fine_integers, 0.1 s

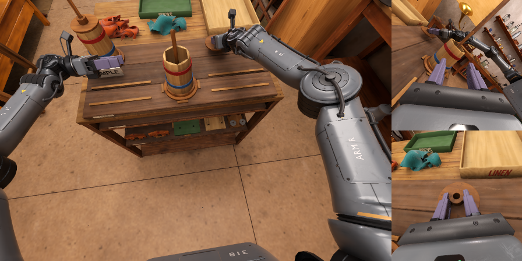R 870 -201 936, 81 18 -56, 21 -98 0, 32. L 671 210 1046, 6 -100 -4, -82 -7 57, 50. Base. Camera 215 -7 1454, 36 -5 -93, -14 -99 0
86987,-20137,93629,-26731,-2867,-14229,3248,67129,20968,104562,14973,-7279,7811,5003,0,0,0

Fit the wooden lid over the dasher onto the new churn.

87088,-20150,99832,-26752,-2877,-14199,2157,67173,20943,104594,14982,-7280,7825,5003,0,-1,-2
